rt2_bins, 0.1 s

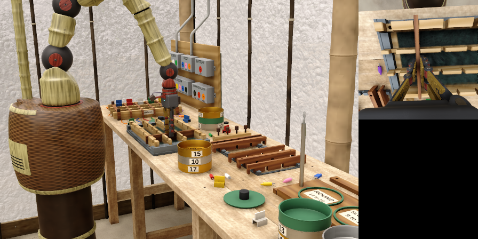R 409 -276 62, -1 0 -100, 39 92 0, 9. Base. Camera -895 -1664 605, 68 69 -25, 71 -71 -3

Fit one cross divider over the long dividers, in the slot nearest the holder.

0 128 128 128 128 128 128 214 128 128 128
